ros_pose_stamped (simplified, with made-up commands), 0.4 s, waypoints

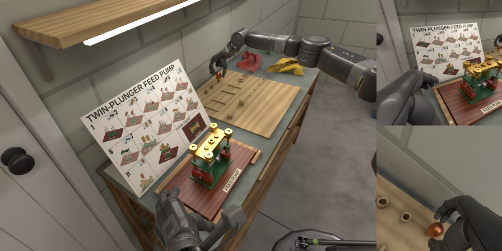R 605 -657 60, 0 0 -100, 94 -34 0, 37, tips 15 21 125, 24 73 125, 6 74 125, -10 40 66, -21 39 59. L 519 137 152, -13 -60 -79, -89 43 -18, 96, tips 15 12 123, 21 -106 124, 4 -106 125, -13 -107 122, -28 -104 102. Base. Camera 426 362 610, 26 -71 -65, -96 -28 -8
right_pose: {position: {x: 0.6052, y: -0.6574, z: 0.0601}, orientation: {x: 0.819, y: 0.573, z: 0.001, w: 0.000}}
right_gripper: {position: 0.0375}
right_thumb: {thumb_x: 0.0146, thumb_y: 0.0207, thumb_z: 0.1246}
right_index: {index_x: 0.0242, index_y: 0.0728, index_z: 0.1251}
right_middle: {middle_x: 0.0064, middle_y: 0.0736, middle_z: 0.1250}
right_ring: {ring_x: -0.0097, ring_y: 0.0402, ring_z: 0.0659}
right_little: {little_x: -0.0210, little_y: 0.0393, little_z: 0.0593}
left_pose: {position: {x: 0.5192, y: 0.1370, z: 0.1522}, orientation: {x: 0.478, y: -0.816, z: 0.239, w: 0.220}}
left_gripper: {position: 0.0960}
left_thumb: {thumb_x: 0.0151, thumb_y: 0.0120, thumb_z: 0.1231}
left_index: {index_x: 0.0211, index_y: -0.1057, index_z: 0.1242}
left_middle: {middle_x: 0.0040, middle_y: -0.1062, middle_z: 0.1253}
left_ring: {ring_x: -0.0125, ring_y: -0.1069, ring_z: 0.1215}
left_little: {little_x: -0.0281, little_y: -0.1044, little_z: 0.1022}
base: {forward: 0.0000, left: 0.0000, turn_left: 0.000}

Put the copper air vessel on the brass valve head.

right_pose: {position: {x: 0.6049, y: -0.6575, z: 0.0536}, orientation: {x: 0.819, y: 0.573, z: 0.001, w: 0.001}}
right_thumb: {thumb_x: 0.0147, thumb_y: 0.0203, thumb_z: 0.1241}
right_index: {index_x: 0.0246, index_y: 0.0728, index_z: 0.1251}
right_middle: {middle_x: 0.0064, middle_y: 0.0736, middle_z: 0.1251}
right_ring: {ring_x: -0.0098, ring_y: 0.0396, ring_z: 0.0656}
right_little: {little_x: -0.0207, little_y: 0.0393, little_z: 0.0594}
left_pose: {position: {x: 0.5193, y: 0.1370, z: 0.1522}, orientation: {x: 0.478, y: -0.816, z: 0.240, w: 0.220}}
base: {forward: 0.0001, left: 0.0001, turn_left: 0.000}
